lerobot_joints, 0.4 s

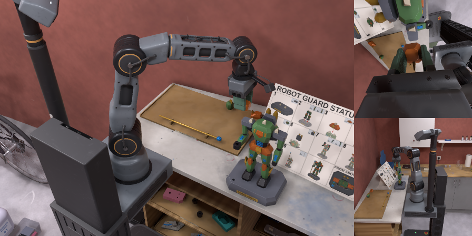R joints 50 3 96 -4 78 -138, 310 -314 349, -2 -9 -100, -100 1 2, 35. Torso joints 580. Base. Camera -615 -714 1121, 62 45 -64, 56 -83 -4
{"j1.pos": 49.5, "j2.pos": 3.0, "j3.pos": 96.2, "j4.pos": -4.3, "j5.pos": 77.7, "j6.pos": -138.0, "grip.pos": 38, "t1.pos": 580.3, "forward.pos": 0.0, "left.pos": 0.0, "turn_left.pos": 0.0}

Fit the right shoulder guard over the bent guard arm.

{"j1.pos": 51.5, "j2.pos": 3.5, "j3.pos": 97.7, "j4.pos": -6.8, "j5.pos": 71.1, "j6.pos": -140.4, "grip.pos": 25, "t1.pos": 580.4, "forward.pos": 0.1, "left.pos": 0.0, "turn_left.pos": 0.0}
